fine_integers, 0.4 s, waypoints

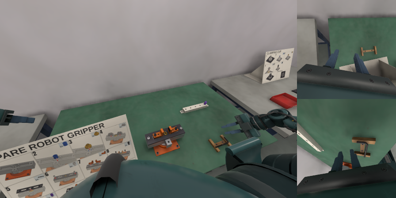R 258 -526 919, 36 48 -80, -91 -1 -41, 23. L 467 376 1104, 47 -15 -87, -30 -95 1, 48. Base. Head -17 43. Camera 108 -24 1426, 70 -22 -68, -29 -96 0
25789,-52622,91873,-18699,16660,727,2263,46669,37570,110402,29265,-4416,7690,4756,0,0,0,-2987,7494

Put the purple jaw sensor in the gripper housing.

37957,-56513,93551,-19496,20077,300,3064,46676,37569,110399,29262,-4418,7687,4756,2,-20,-1,-2982,7494
